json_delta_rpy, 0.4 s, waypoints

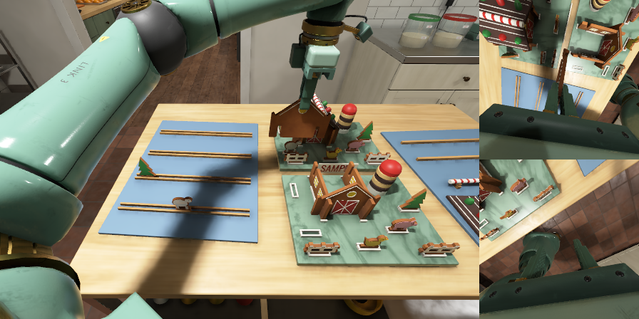R 447 -214 179, 1 1 -100, 26 -96 0, 55. L 605 176 230, -1 2 -100, -84 -55 0, 6. Base. Head 34 43. Camera 165 47 465, 60 41 -68, 56 -83 0

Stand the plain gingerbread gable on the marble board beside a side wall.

{"right": {"position": {"x": -0.1, "y": 0.1, "z": 0.0}}, "left": {"position": {"x": 8.8, "y": -92.7, "z": -19.9}, "rotation": {"roll": -0.4, "pitch": -0.3, "yaw": 0.6}, "grip": 0.05}, "base": {"forward": 0.0, "left": 0.1, "turn_left": 0.0}}
